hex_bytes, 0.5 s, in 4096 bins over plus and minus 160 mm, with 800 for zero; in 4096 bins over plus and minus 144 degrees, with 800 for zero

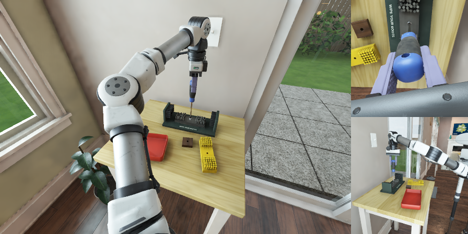R 80 288 573, 0 100 1, 8 -1 100, 32. Base. Head -14 38. Camera 503, 0 62 78, 100 0 0

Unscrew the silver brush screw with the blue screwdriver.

81281D7FE8017FF488CC3800800800800800
